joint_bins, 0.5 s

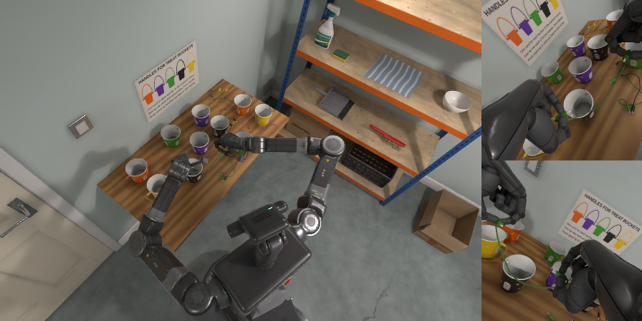R joints 114 64 -116 115 57 -28 56, 529 -203 1045, 29 28 -91, 88 30 37, 0, tips 18 36 107, 20 55 109, 7 45 63, -10 42 56, -22 42 51. L joints 72 14 -53 95 47 -90 49, 527 -32 1043, -5 -17 -98, -96 29 -1, 0, tips 18 -35 106, 19 -54 108, 7 -45 62, -10 -43 56, -22 -42 51. Torso joints 300. Base. Camera -61 211 2143, 38 -36 -85, -60 -80 7

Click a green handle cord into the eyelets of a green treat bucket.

126 133 130 131 122 124 135 0 128 128 128 128 128 128 128 128 128 128 128 128 128 128 128 128 124 127 127 126 128 132 0 128 128 128 128 128 128 128 128 128 128 128 128 128 128 128 128 128 128 128
